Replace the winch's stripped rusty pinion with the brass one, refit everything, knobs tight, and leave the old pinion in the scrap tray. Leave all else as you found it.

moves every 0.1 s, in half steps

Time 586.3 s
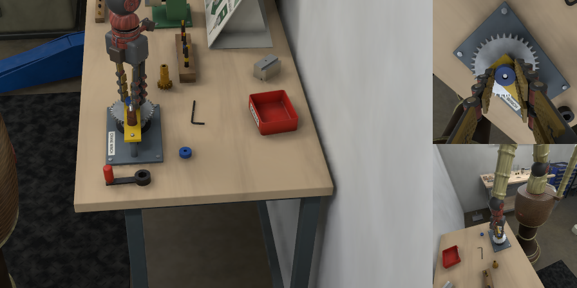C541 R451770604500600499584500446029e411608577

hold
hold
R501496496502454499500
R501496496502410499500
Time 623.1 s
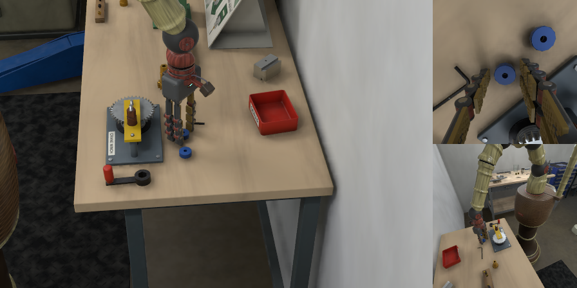C541 R483788595500600500440500420044e432630572

hold
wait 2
R499468498
R498438499500502500510
R496406499499516498500
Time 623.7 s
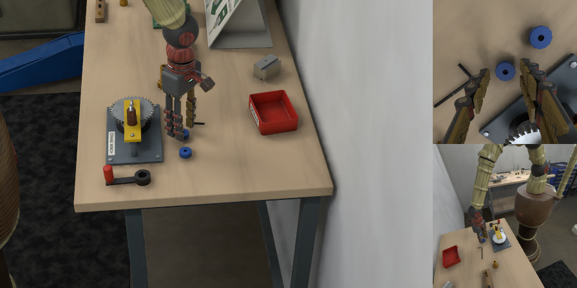C541 R483783595500600500440500420044e429625571

R484396496500530500500
R467392495500546500500
R445400490501556502500
R424416488501560502500
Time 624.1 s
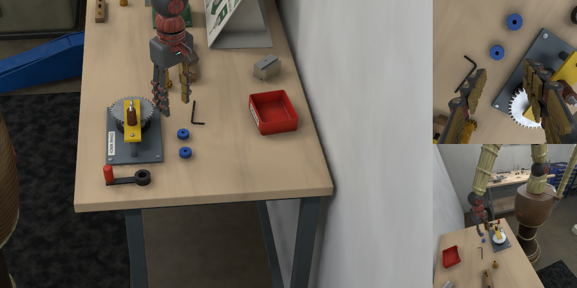C541 R476762594501600501419501441054e418609567

R411432486499560502500
R403452486499558502500
R407472487499552502500
R430500488501540502500
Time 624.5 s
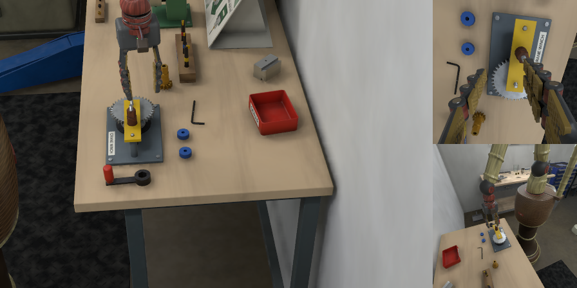C541 R458752591501600500402501478054e403597564

R460518492501526502500
R484518496
R495508497499504502500
hold
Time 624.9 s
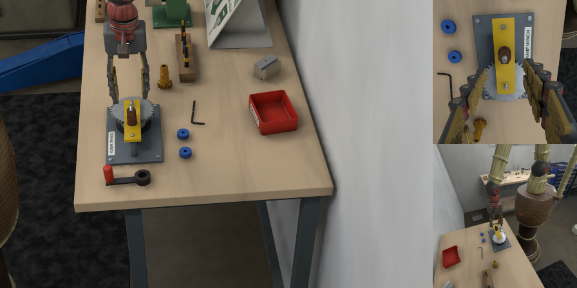C541 R453755590500600500401500490054e403598564

R497494497
hold
hold
R499498496
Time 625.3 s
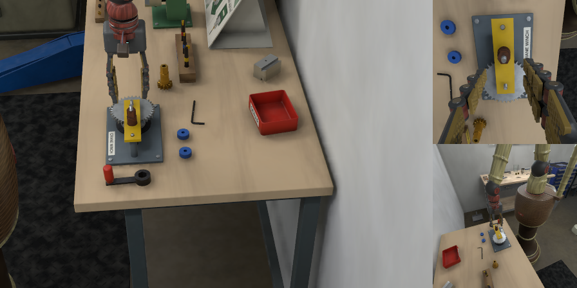C541 R452755590500600500401500490054e402597564

R499498496
R499496496
hold
hold
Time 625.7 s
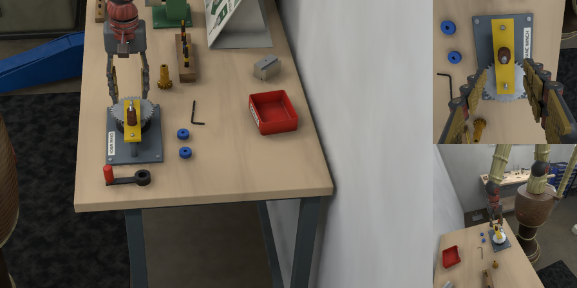C541 R452755590500600500401500490054e402597564

hold
R499518496
R501538498
R501556498
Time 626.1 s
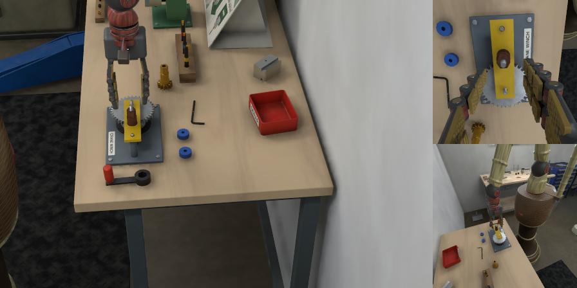C541 R453760590500600500401500490054e405600565

R504556499
R499550496
R497536497
R497524497
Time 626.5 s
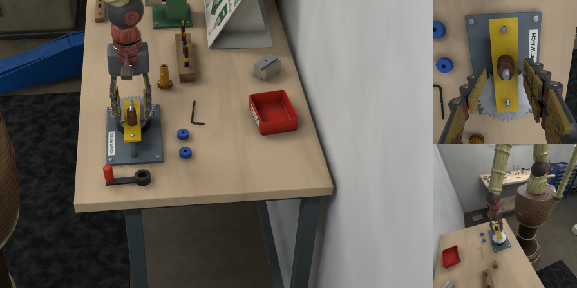C541 R453770590500600500401500490054e411607568

R497518497
R499510498
R499504498
hold
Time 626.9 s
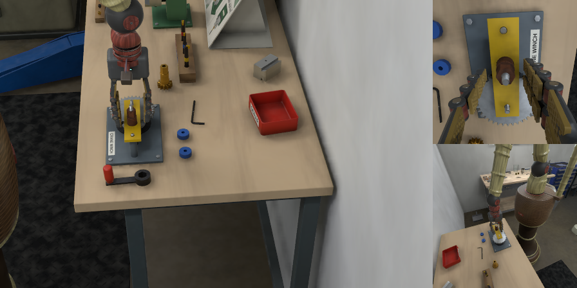C541 R453773590500600500401500490054e413609569

R499496496502500499475
R499496496
hold
hold
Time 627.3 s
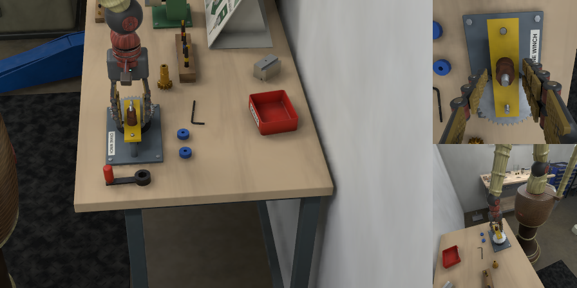C541 R453773590500600501401500490049e413609569

hold
hold
hold
hold
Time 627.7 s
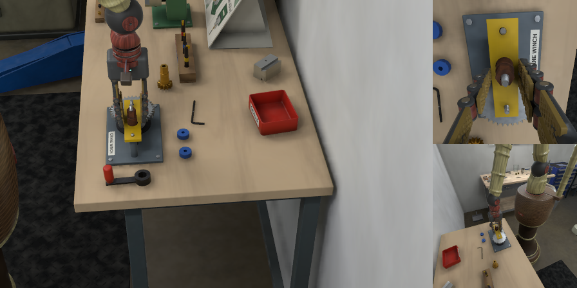C541 R453773590500600501401500490039e413609569

hold
hold
hold
R499476498
R499452498
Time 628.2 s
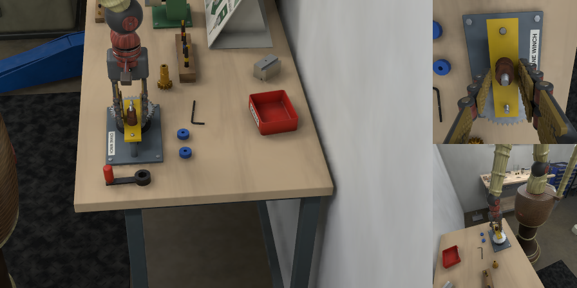C541 R453772590500600501401500490039e412608568

R499434498
R499430498
R499432498
R507436496
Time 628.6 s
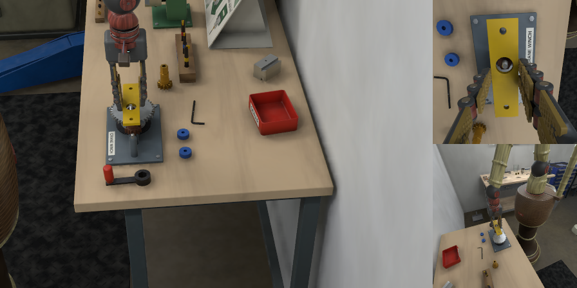C541 R453759590500600501401500490039e405599565

R536454488
R567474481
R587504476
R594524474
